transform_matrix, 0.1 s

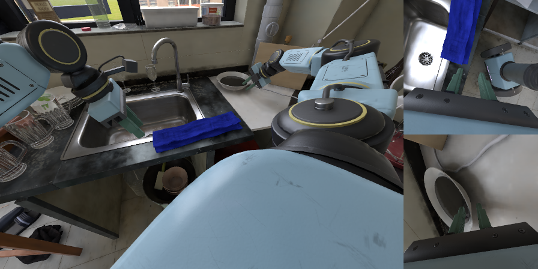R 313 -815 736, 61 -15 -78, -75 18 -63, 26. L 377 -187 844, -18 -29 -94, -86 51 1, 36. Camera 69 -65 1107, 42 -56 -71, -80 -60 0
right matrix: -0.237 -0.754 0.613 0.313 -0.972 0.183 -0.150 -0.815 0.001 -0.631 -0.776 0.736; gripper: 0.026
left matrix: -0.482 -0.857 -0.181 0.377 -0.808 0.515 -0.285 -0.187 0.338 0.009 -0.941 0.844; gripper: 0.036

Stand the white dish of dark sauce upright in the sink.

right matrix: -0.238 -0.753 0.613 0.320 -0.971 0.183 -0.152 -0.817 0.002 -0.632 -0.775 0.728
